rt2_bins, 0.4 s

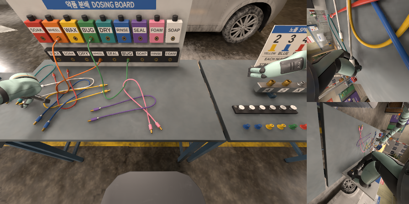R 475 -347 1075, 80 -1 -60, -19 94 -27, 0, tips 15 31 90, 16 48 92, 5 37 63. L 463 634 858, -52 56 -65, -84 -47 26, 0, tips 14 -44 100, 15 -52 92, 3 -48 105. Base. Head 0 45. Camera 155 0 1329, 59 0 -81, 0 -100 0

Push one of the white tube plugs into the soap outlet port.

0 128 128 128 128 128 128 255 128 128 128 128 128 128 128 128 128 104 134 124 137 134 149 255 128 128 128 128 128 128 128 128 128 128 128 128 128 128
